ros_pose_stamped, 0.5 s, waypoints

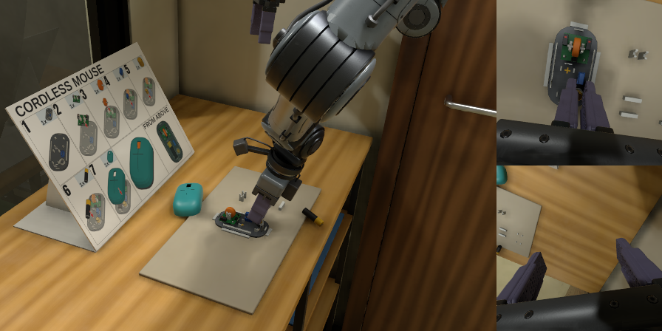R 501 -207 286, 3 13 -99, 54 -83 -9, 94. L 346 154 37, 33 0 -94, 0 -100 0, 11. Base. Camera 67 952 646, 31 -80 -51, -92 -39 5
right_pose: {position: {x: 0.5007, y: -0.2068, z: 0.2865}, orientation: {x: -0.957, y: -0.281, z: -0.033, w: 0.059}}
right_gripper: {position: 0.0940}
left_pose: {position: {x: 0.3462, y: 0.1537, z: 0.0369}, orientation: {x: 0.986, y: 0.001, z: 0.166, w: 0.001}}
left_gripper: {position: 0.0108}
base: {forward: 0.0000, left: 0.0000, turn_left: 0.000}

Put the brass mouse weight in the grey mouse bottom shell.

left_pose: {position: {x: 0.3463, y: 0.1536, z: 0.0371}, orientation: {x: 0.986, y: 0.000, z: 0.168, w: -0.003}}
left_gripper: {position: 0.0258}
base: {forward: -0.0003, left: 0.0002, turn_left: 0.000}
